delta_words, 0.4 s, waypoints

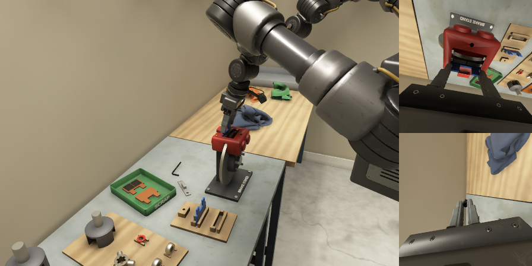R 228 276 1153, -54 66 52, 73 68 -10, 11. L 87 436 893, -22 97 11, -43 0 -90, 64. Base. Camera 687, -1 46 89, 100 3 0

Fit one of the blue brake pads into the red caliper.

R right 0 close 11 L down 10 tipaway 0 close 10 B500500500
